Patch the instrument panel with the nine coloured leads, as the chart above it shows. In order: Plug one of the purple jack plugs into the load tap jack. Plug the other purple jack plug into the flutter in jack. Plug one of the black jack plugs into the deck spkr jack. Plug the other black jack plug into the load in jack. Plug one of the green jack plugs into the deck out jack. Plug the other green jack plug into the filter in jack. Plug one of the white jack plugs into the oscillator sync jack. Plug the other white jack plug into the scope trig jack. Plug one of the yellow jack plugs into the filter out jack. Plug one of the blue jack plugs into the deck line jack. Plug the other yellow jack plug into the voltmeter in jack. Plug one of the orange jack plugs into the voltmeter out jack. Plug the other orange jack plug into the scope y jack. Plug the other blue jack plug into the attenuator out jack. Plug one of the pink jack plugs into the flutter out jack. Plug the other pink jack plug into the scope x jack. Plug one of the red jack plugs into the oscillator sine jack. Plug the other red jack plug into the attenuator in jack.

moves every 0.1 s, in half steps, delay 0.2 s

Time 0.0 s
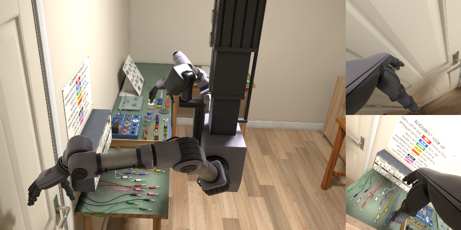C528 R493696662500600500400500501096t515488623i526605624m505606625r484606622l460602603e559696712 L410693467500600500600500499096t515512623i526395624m505394625r484394622l460398603e514648467

hold
Rm500498500
Rm500481499r501490501l500498501
Rm500456485r504458494l505476507
Rm500445462r505437467l511447495
Ri500499500m500459456r504449447l512440467
Rm500482469r501478457l507462453
Rr500496479l502489466
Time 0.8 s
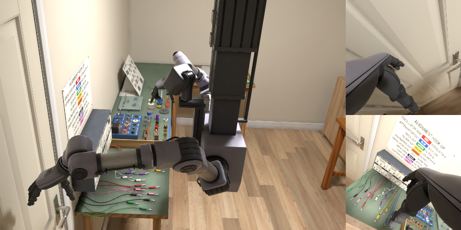C528 R493696662500600500400500501074t515488623i526605625m505548591r489543591l471548598e559696712 L410693467500600500600500499096t515512623i526395624m505394625r484394622l460398603e514648467

Ri500501500m500499494r500499493l499501485
Rm500500495r500500495l500501494
R500498500e500498500 L500496500
R500490500e500490500 L500490500e500490500
R500478500e500478500 L500478500e500478500
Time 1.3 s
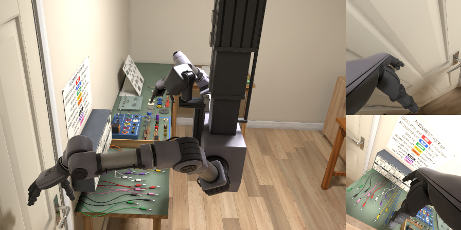C528 R493696662500600500400500501072t515488623i526605624m505544575r489540567l473538560e559695712 L410693467500600500600500499096t515512623i526395624m505394625r484394622l460398603e514648467

R500466500e499466501 L500468500e500466500
R499458499e506454497 L500458500e500458500
R499450499e521436493 L500450500e499456501
R500446500e525432492 L500446500e500454503
R500450500e514442494 L500450500e499456501
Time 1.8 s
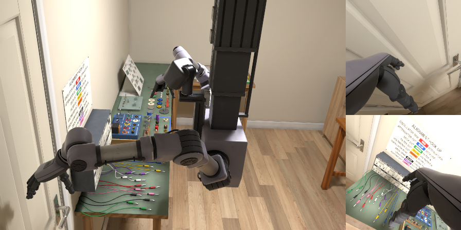C528 R493686662500600500400500501072t515488623i526605625m505544574r489540566l473538560e562684711 L410683467500600500600500499096t515512623i526395624m505394625r484394622l460398603e514639467

R500456500e501456499 L500456500e500458500
R500460500e494464503 L500460500e500458500
R500460500e496462501 L500462500e500460500
R500458500e503456500 L500458500e500458500
R500458500e500458500 L500458500e500458500
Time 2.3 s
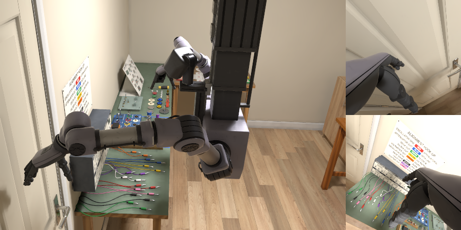C528 R493674662500600500400500501072t515488623i526605625m505544574r489540566l473538560e563671710 L410671467500600500600500499096t515512623i526395624m505394625r484394622l460398603e514628468

R500458500e500458500 L500458500e500458500
R500460500e497460500 L500460500e500458500
R500460500e500458500 L500460500e500460500
R500460500e496464501 L500462500e500460500
R500460500e496462501 L500460500e500458500
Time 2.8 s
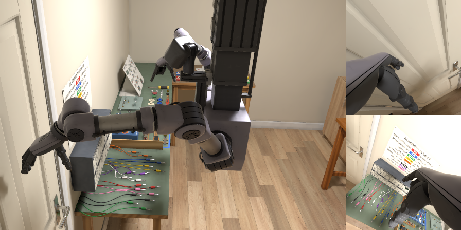C528 R493663662500600500400500501072t515488623i526605625m505544574r489540566l473538560e564660710 L410660467500600500600500499096t515512623i526395624m505394625r484394622l460398603e514617468

R500458500e500458500 L500458500e500458500
R500456500e504454499 L500456500e500458500
R500458500e499458501 L500458500e500458500
R500458500e499458501 L500458500e500458500
R499460499e497460500 L500460500e500458500
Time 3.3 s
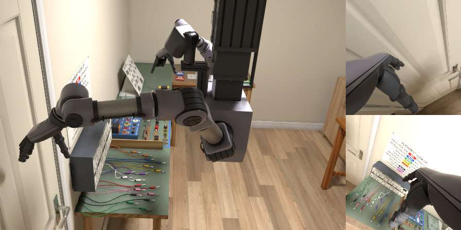C528 R493652662500600500400500501072t515488623i526605625m505544574r489540566l473538560e564649710 L410649467500600500600500499096t515512623i526395624m505394625r484394622l460398603e514606468

R500464500e486472506 L500464500e500458497
R500474500e465494513 L500474500e500464497
R500486500e475500508 L500486500e500478497
Re493498501
L500500500
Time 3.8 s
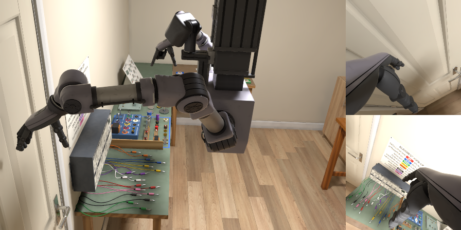C528 R493644662500600500400500501072t515488623i526605625m505544574r489540566l473538560e558644712 L410641467500600500600500499096t515512623i526395624m505394625r484394622l460398603e514596467

hold
hold
hold
L516484507503502503500
L534468517508506506500
L554452526513510510500
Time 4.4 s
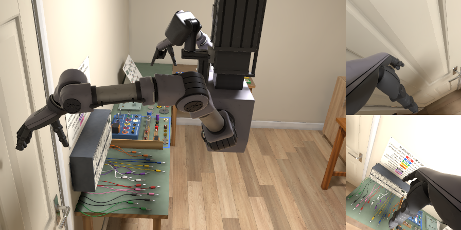C528 R493644662500600500400500501072t515488623i526605625m505544574r489540566l473538560e559644712 L410641467500600500600500499096t515512623i526395624m505394625r484394622l460398603e516596467

L564446533514512511500
L569444538516514513500
L569448541516514510500
L559460537511512509500
L544470530510510507500
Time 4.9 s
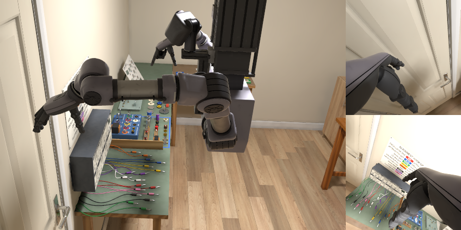C528 R493644662500600500400500501072t515488623i526605625m505544574r489540566l473538560e559644712 L425628476490599512599511489096t515512623i526395624m505394625r484394622l460398603e535594460

L524484516
hold
L500500500500502500500
hold
hold
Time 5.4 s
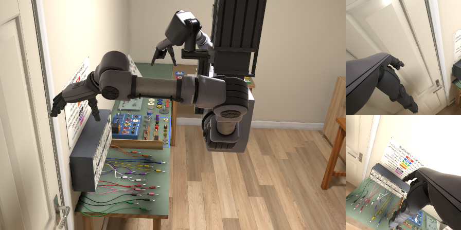C528 R493644662500600500400500501072t515488623i526605625m505544574r489540566l473538560e559644712 L433623481487598518598516485096t515512623i526395624m505394625r484394622l460398603e541595458

R514500500t500502501i500498501 L500500500
R530500499t500505501i499495501
R535498499t500508501i499492501e418554508
R533498499t500510501i499491500e442532504
R518500499t500511501i499490500e480508500
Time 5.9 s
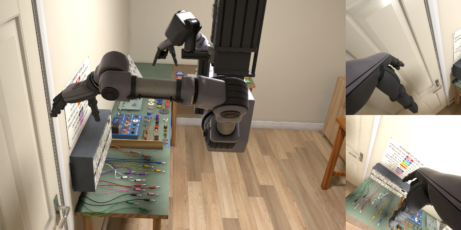C528 R497644662500600500400500501067t515490624i525601626m505544574r489540566l473538560e549651713 L433623481487598518597516484096t515512623i526395624m505394625r484394622l460398603e540595458

R508502500i499490496e503498500
Rt500505499i499490491e503498500
R501500501t500502496i500490487e500496500
Rt500505492i499491488e500498500
Rt500508489i499491493e500498500
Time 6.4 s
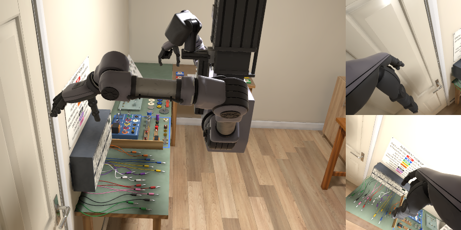C528 R500644662500600500400500501045t515504625i524583619m505544574r489540566l473538560e547653713 L433623481487598518597516484096t515512623i526395624m505394625r484394622l460398603e540595458

R500500500t500509486i499490497
Rt500510490i499490499
R499500499t500510495i499490500
R496502493496498499500t500511499i500495500e494502500
R493506484492496497500t500510500i500495500e483508500
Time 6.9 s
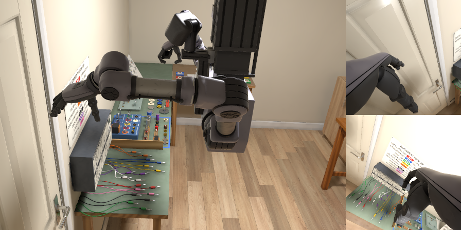C528 R500643662500600500400500501024t515517609i523568610m505544574r489540566l473538560e548652713 L433623481487598518597516484096t515512623i526395624m505394625r484394622l460398603e540595458

R489510475487494496500t500510500
R489512466482494493500t500502498i499493497m500500499r500500499l500500499
R489514458476492490500t500495499i500499500m500499500e470516498
R487516450472492489500t500497500m500500501e459524498
R486516441465490484500t500502501m500500501e459528496
